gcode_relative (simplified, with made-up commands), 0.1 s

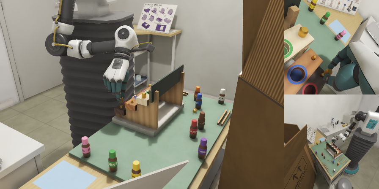R 263 -403 118, 0 0 -100, -3 -100 0, 4, tips 16 33 124, 16 61 125, 6 44 66, -10 42 59, -21 41 54. Base. Camera 577 -1140 513, -27 86 -43, 95 30 0

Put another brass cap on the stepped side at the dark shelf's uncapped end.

G91 G1 X-0.6 Y-0.3 Z-4.2 A0.0 B0.0 C0.0 S0.0
